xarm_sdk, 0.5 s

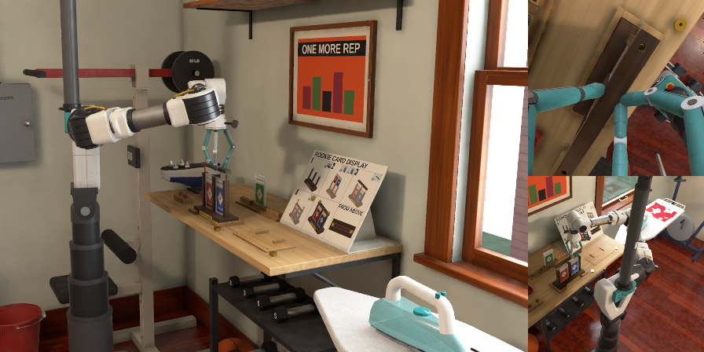R 483 -42 200, 3 3 -100, -98 -20 -4, 14, tips 0 -20 198, 4 9 195, -4 9 196. Base. Camera -13 -2207 590, 29 94 -19, 96 -30 1
arm.set_servo_cartesian([482.7, -41.9, 199.8, -177.9, 1.5, -78.5])
arm.set_gripper_position(66)
arm.move_thumb(0.0, -20.1, 198.4)
arm.move_index(4.1, 8.8, 195.5)
arm.move_middle(-4.1, 8.8, 195.7)
base.move(0.0, 0.0, 0.0)

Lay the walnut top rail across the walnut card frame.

arm.set_servo_cartesian([481.2, -42.2, 195.9, -177.6, 2.1, -77.9])
arm.set_gripper_position(67)
arm.move_thumb(0.0, 7.0, 188.5)
arm.move_index(-14.0, -9.1, 184.6)
arm.move_middle(13.9, -9.1, 184.7)
base.move(0.0, -0.1, 0.0)
